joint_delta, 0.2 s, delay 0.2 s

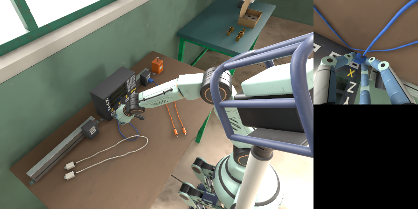R joints -18 17 98 -31 23 -49, 598 149 48, 55 2 -83, -1 100 2, 12, tips 0 -33 145, 2 1 145, -7 1 148. Torso joints 101. Base. Camera 92 557 885, 35 -55 -76, -84 -55 1

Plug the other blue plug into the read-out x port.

R504519459528517467522t500527489i469482469m537482465 B500500500
